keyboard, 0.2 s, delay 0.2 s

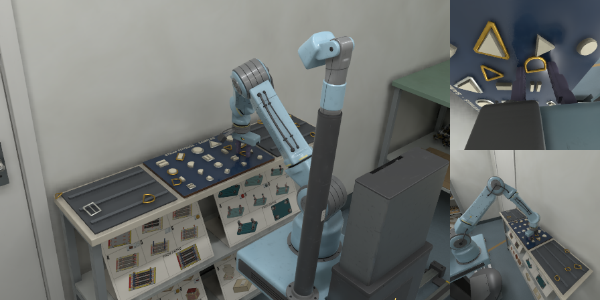R 88 983 1663, 0 100 0, 79 0 -62, 33. Base. Camera 1847, 2 51 86, 100 -3 0

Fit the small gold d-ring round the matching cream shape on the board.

> r5 x9
